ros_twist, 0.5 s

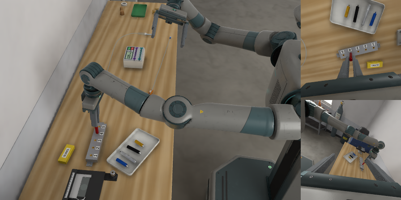R 594 -154 319, -1 92 -39, 93 15 33, 128. L 846 189 92, 7 -1 -100, 1 100 -1, 13. Camera 475 1002 1007, 12 -73 -67, -98 -18 1

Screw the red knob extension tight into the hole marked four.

right_twist: {linear: {x: 0.000, y: 0.000, z: 0.000}, angular: {x: 0.00, y: 0.00, z: 0.00}}
right_gripper: {position: 0.128}
left_twist: {linear: {x: 0.000, y: -0.001, z: -0.001}, angular: {x: 0.14, y: -0.01, z: -2.17}}
left_gripper: {position: 0.010}
